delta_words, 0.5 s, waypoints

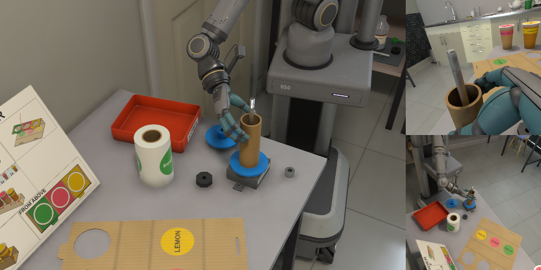R 84 684 795, 74 57 -36, -43 0 -90, 63, tips 12 1 105, 20 77 105, 5 77 105. Base. Camera 831, -2 66 75, 100 3 0

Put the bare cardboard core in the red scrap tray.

R right 1 tipaway 0 close 21t500511500i500488500m500488500 B500500500
